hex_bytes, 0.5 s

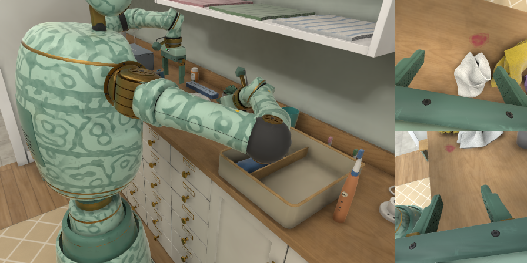R 92 436 945, -43 54 72, 85 -4 53, 59. L -84 411 1170, 1 100 0, -58 0 81, 107. Base. Camera 600, 2 49 87, 100 -3 0

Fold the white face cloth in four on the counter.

85C79181170CA188AC75980080080080080080005F800800800
